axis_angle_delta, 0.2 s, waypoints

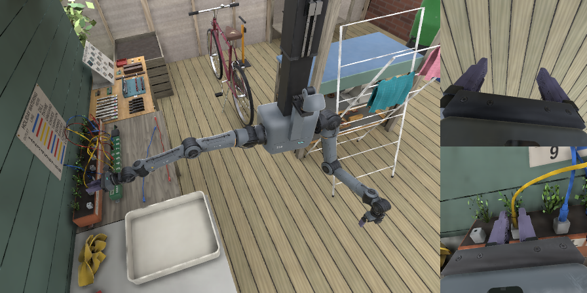R 151 -1143 931, 11 -99 -6, -99 -11 1, 21. L 494 392 442, 0 0 -100, 0 100 0, 94. Base. Camera 1012 -527 1976, -67 7 -74, 20 98 -9

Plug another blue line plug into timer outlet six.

right position: -0.1 1.5 0.9; rotation: 0.94 -0.21 0.28 0.3
left position: 0.0 0.0 0.0
base: 0.0 0.0 0.0
